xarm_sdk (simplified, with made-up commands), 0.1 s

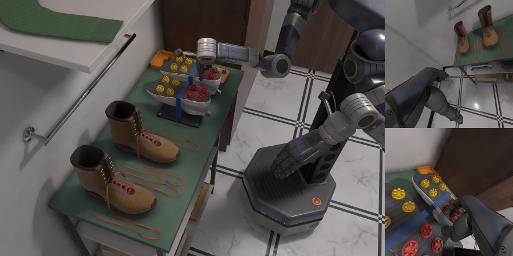R 522 -146 201, 1 1 -100, -26 -96 -1, 30, tips 15 24 124, 24 69 125, 6 69 125, -10 40 66, -22 39 59. L 403 442 333, 0 0 -100, -100 0 0, 96, tips 15 12 123, 21 -106 124, 4 -106 125, -13 -107 122, -28 -104 102. Base. Camera 825 924 1144, -16 -63 -76, -97 23 1
right.set_servo_cartesian([522.1, -146.0, 200.9, -179.5, -0.3, -15.3])
right.set_gripper_position(264)
right.move_thumb(14.9, 24.2, 124.2)
right.move_index(24.1, 68.8, 125.1)
right.move_middle(6.4, 69.3, 125.1)
right.move_ring(-9.9, 40.1, 65.7)
right.move_little(-21.6, 39.3, 59.3)
left.set_servo_cartesian([403.1, 441.9, 333.2, 180.0, 0.1, -90.0])
left.set_gripper_position(850)
left.move_thumb(15.1, 12.0, 123.1)
left.move_index(21.1, -105.7, 124.2)
left.move_middle(4.0, -106.2, 125.3)
left.move_ring(-12.5, -106.9, 121.5)
left.move_little(-28.1, -104.4, 102.2)
base.move(0.0, 0.0, 0.0)

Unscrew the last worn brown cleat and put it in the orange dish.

right.set_servo_cartesian([483.0, -176.7, 200.8, -180.1, 0.0, -23.8])
right.set_gripper_position(262)
right.move_thumb(14.7, 24.1, 124.1)
right.move_index(24.2, 68.2, 125.1)
right.move_middle(6.4, 69.4, 125.0)
right.move_ring(-9.9, 40.1, 65.9)
right.move_little(-21.3, 39.2, 58.9)
left.set_servo_cartesian([403.2, 441.5, 333.3, 180.1, 0.1, -90.0])
base.move(-0.2, -0.1, 0.0)
